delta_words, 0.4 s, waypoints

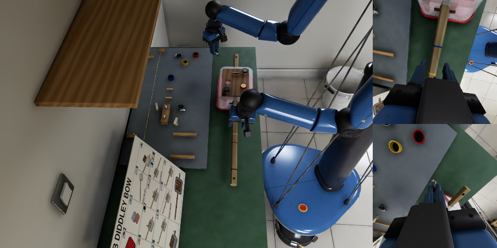R 54 1030 1190, -1 100 0, 80 0 59, 7. L 123 1051 771, -14 95 28, 98 17 -9, 44. Base. Camera 1142, -6 80 59, 100 8 0

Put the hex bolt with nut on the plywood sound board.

R right 67 down 1 near 90 ccw 34 close 1 L right 0 tipaway 0 B501499500
